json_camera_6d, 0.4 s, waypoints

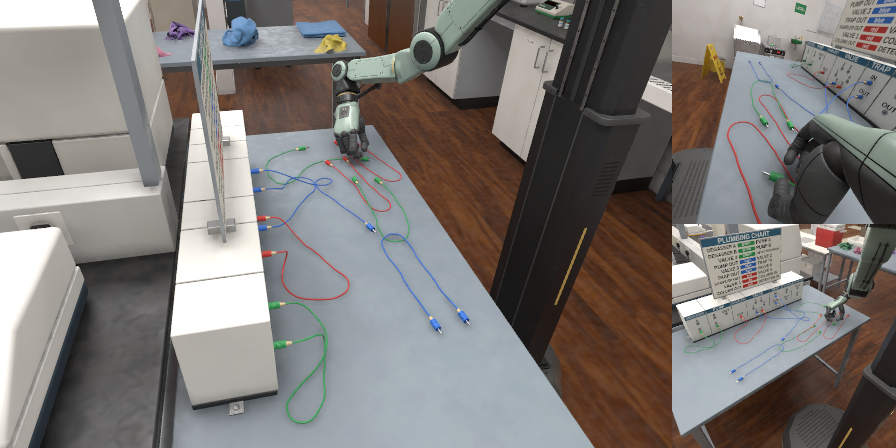R 83 -215 1433, 35 83 44, -35 55 -76, 11, tips 22 35 129, 23 78 131, 8 52 89, -13 49 80. Base. Camera 680, 0 -81 -58
{"arm": {"position": [0.083, -0.215, 1.433], "rotation": [0.872, -0.109, -0.478, -0.348, 0.549, -0.760], "gripper": 0.011, "thumb": [0.022, 0.035, 0.129], "index": [0.023, 0.078, 0.131], "middle": [0.008, 0.052, 0.089], "ring": [-0.013, 0.049, 0.080]}, "base": [0.000, 0.000, 0.000]}

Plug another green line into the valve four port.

{"arm": {"position": [0.084, -0.198, 1.444], "rotation": [0.877, -0.123, -0.465, -0.331, 0.546, -0.769], "gripper": 0.006, "thumb": [0.022, 0.040, 0.129], "index": [0.024, 0.073, 0.131], "middle": [0.008, 0.052, 0.089], "ring": [-0.013, 0.049, 0.079]}, "base": [0.000, 0.000, 0.000]}
